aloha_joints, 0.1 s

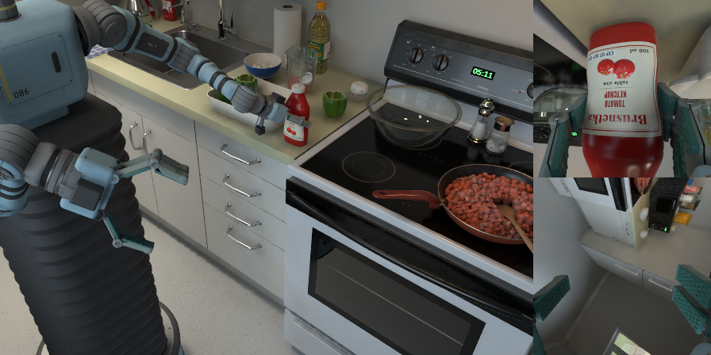R joints 59 2 82 36 -87 51, 634 -91 381, 68 57 -47, 18 49 85, 120. L joints -14 56 91 -4 -72 95, 303 661 84, 21 81 -55, -97 24 -1, 76. Torso joints 489. Camera 1105 -415 867, -52 60 -60, 76 65 0
[-0.249, 0.977, 1.593, -0.061, -1.251, 1.657, 0.63, 1.034, 0.029, 1.428, 0.632, -1.513, 0.885, 1.00, 0.489]

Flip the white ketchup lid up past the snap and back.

[-0.250, 0.980, 1.596, -0.057, -1.256, 1.656, 0.55, 1.034, 0.030, 1.427, 0.634, -1.512, 0.885, 1.00, 0.489]
